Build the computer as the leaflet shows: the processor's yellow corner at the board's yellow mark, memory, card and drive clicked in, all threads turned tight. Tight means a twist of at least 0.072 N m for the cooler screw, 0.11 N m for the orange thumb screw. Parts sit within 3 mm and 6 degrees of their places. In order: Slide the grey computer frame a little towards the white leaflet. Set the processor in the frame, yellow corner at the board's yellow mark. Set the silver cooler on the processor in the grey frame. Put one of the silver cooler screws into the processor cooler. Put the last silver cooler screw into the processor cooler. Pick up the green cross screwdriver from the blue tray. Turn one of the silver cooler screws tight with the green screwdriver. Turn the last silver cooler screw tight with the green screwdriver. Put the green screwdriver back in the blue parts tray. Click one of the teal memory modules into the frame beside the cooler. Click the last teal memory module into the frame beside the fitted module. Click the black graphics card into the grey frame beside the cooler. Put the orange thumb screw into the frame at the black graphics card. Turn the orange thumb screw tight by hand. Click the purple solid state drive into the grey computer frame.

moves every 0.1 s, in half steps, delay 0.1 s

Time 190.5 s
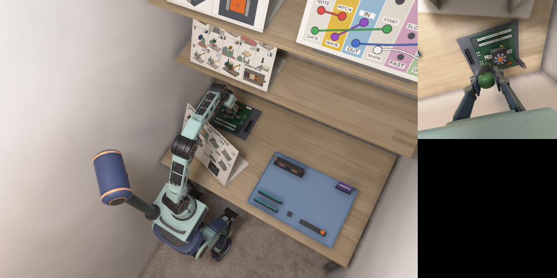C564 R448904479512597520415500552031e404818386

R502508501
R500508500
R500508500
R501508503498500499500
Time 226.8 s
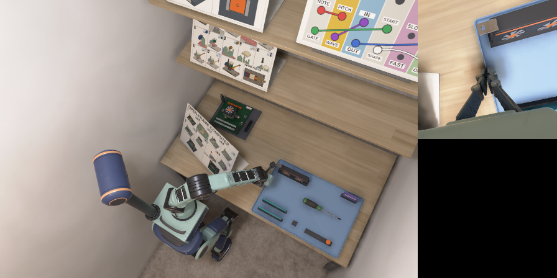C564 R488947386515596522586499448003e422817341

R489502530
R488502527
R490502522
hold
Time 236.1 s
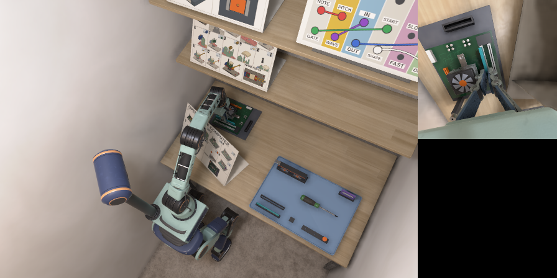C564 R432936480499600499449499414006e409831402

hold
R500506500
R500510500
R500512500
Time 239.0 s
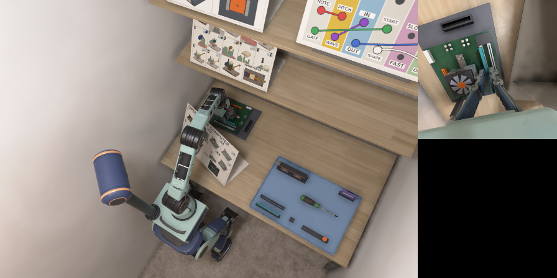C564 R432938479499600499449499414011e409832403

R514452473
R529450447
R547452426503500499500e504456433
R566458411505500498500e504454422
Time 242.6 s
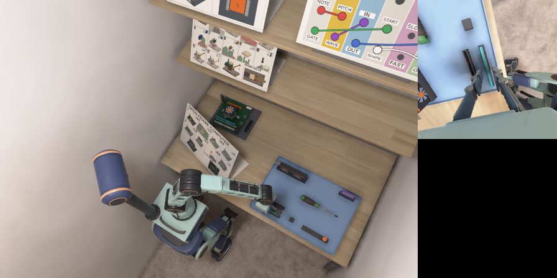C564 R486935343500600500446500416028e414813345

R500522500499500502493
R500528500
R502524501
R500512500
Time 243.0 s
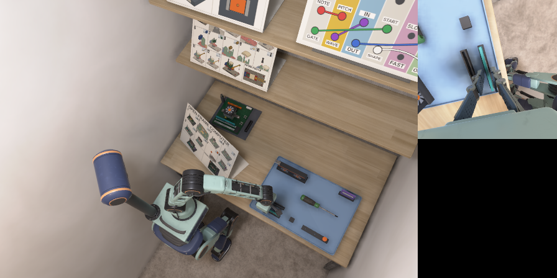C564 R486939343499600500446500416021e417814345

R500504500
hold
R500500500500500500479
hold
hold
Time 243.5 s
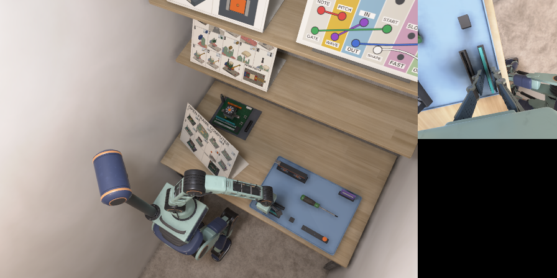C564 R486941343499600500446500416021e418815345

hold
hold
hold
hold
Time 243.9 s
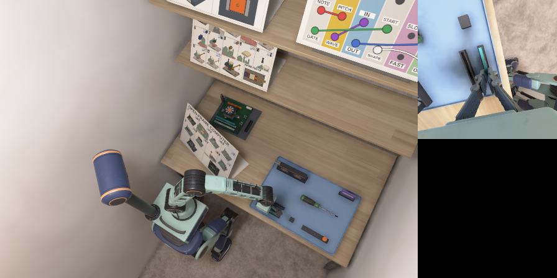C564 R486941343499600500446500416006e418815345

hold
R500482500
R499462502
R496442511
R492434527501500498500
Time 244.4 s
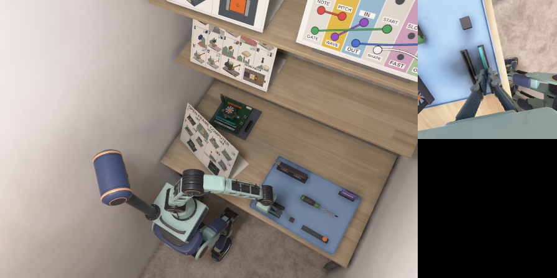C564 R486937344499600500446500416006e415814345

R487440562500500496500
R485452595501500492500
R493464615502500488500
R502476618505500487500
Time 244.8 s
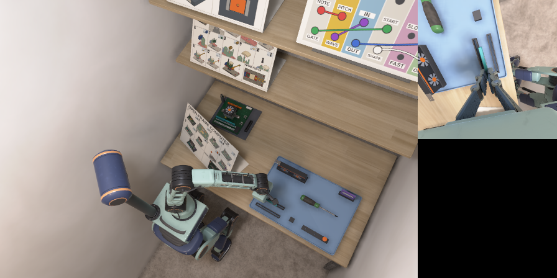C564 R483924357504600500446502416006e405809349

R512484622509498486500
R517486626510498485500
R518488622510498485500
R520490623511498487500
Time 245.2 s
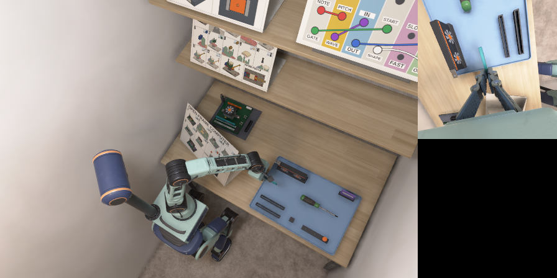C564 R485920383514599505447512416006e402808354

R517492624512498492500e526512523
R512494622e532516527
R501494622507500498500
R487496624508498501500
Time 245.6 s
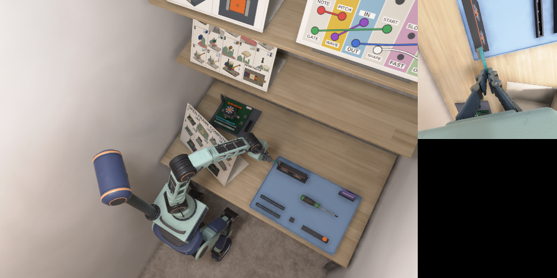C564 R488918410520597511449520416006e407811360

R469500616508498501500
R450500609506498502500
R426502598505498504500
R407504582501498509500
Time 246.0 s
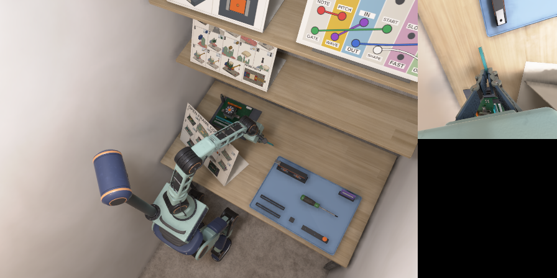C564 R482918436519597516450523417006e410814369

R396508565496498511500
R391510555492498514500
R388514552487500517500
R391516551485500516500
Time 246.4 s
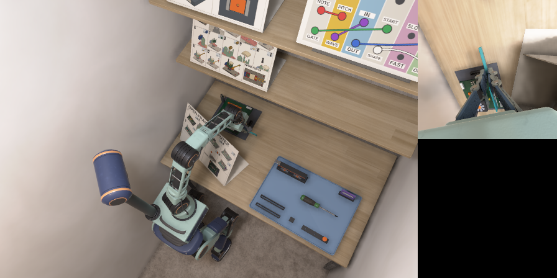C564 R459919452511599513449517416006e406814376

R396520559486498514500e502522550
R404526566488498510500e506530558
R425536568491500507500
R446544565496500505500
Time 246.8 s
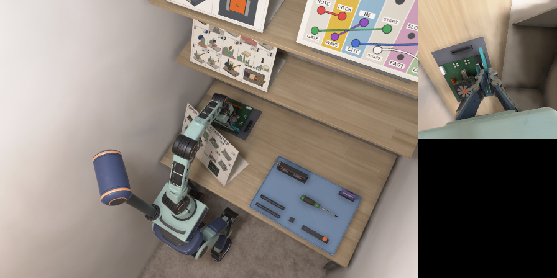C564 R437924465501600502449503414006e406819387

R473542543499500502500
R490536520
R498520506
hold
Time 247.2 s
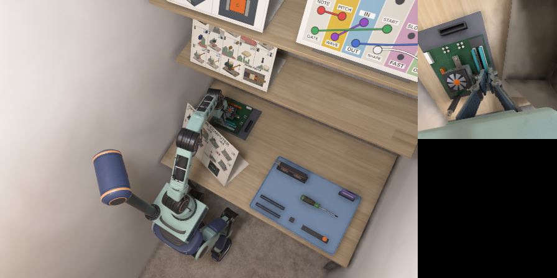C564 R429933475499600499448499414006e407826398

R500500500
hold
hold
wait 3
R500508500499500502500
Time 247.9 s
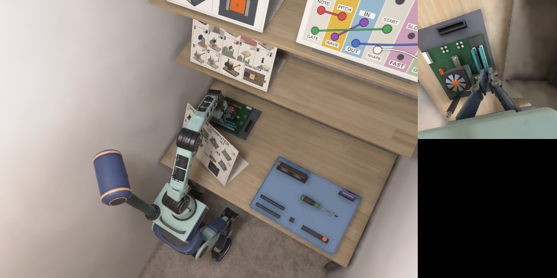C564 R429934475499600500448500414006e407826398

R500516500
hold
R500504500
hold
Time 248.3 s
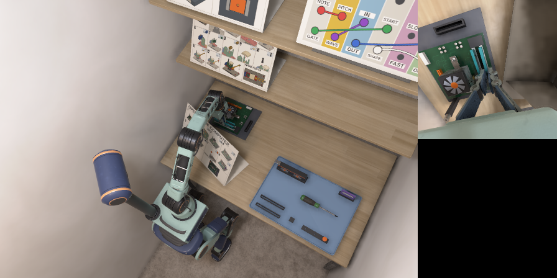C564 R429936475498600500448499414006e407827399

hold
R500504500
R500510500
R500512500
R500510500
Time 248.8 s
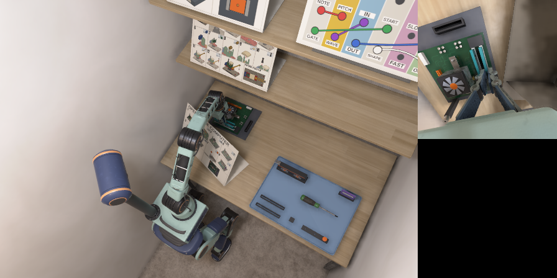C564 R429937475498600500449499414006e408828399

R500506500
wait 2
R500510500
R500514500
R500520500
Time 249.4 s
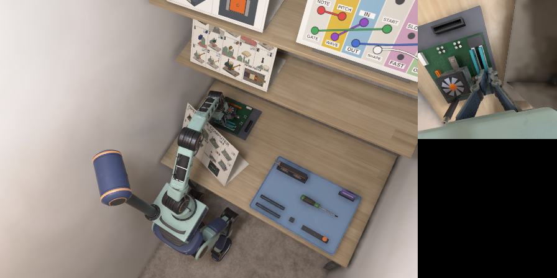C564 R429938475499600500449499414006e408828399

R500526500
hold
hold
R500508500
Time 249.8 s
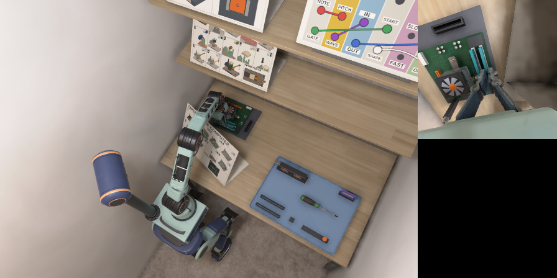C564 R429938475499600500449500414006e408828400

R500496500500500500500
R500492500
hold
hold
